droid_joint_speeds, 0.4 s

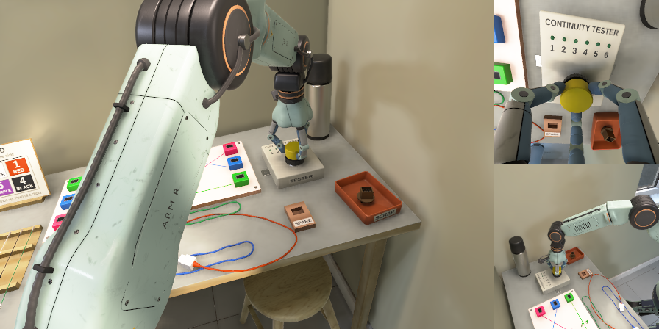R joints -5 37 69 -1 59 77, 605 49 83, 6 1 -100, 31 -95 2, 39, tips 0 -27 146, 23 14 146, -26 14 146. Torso joints 153. Base. Camera -18 -203 554, 67 43 -60, 46 -88 -12

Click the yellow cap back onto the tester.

[0.00, 0.11, -0.21, 0.02, 0.26, -0.01, 0.83, 0.000, 0.000, 0.000, 0.000, 0.000, 0.000, 0.000, 0.000, 0.000, 0.000, 0.000, 0.000, 0.000]
